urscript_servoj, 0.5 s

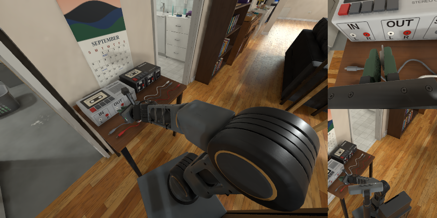R joints -13 -16 143 -67 -21 -125, 430 147 74, 73 51 -46, 57 -82 0, 11. Torso joints 181. Base. Camera 11 131 489, 61 -30 -73, -45 -89 0
servoj([-0.2197, -0.2767, 2.5042, -1.1688, -0.3711, -2.1792])
rq_move(226)
set_torso([0.181])
set_base([0.000, 0.000, 0.0000])

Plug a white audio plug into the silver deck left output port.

servoj([-0.2812, -0.1648, 2.4320, -0.9807, -0.2098, -2.2076])
rq_move(255)
set_base([0.000, 0.000, 0.0001])
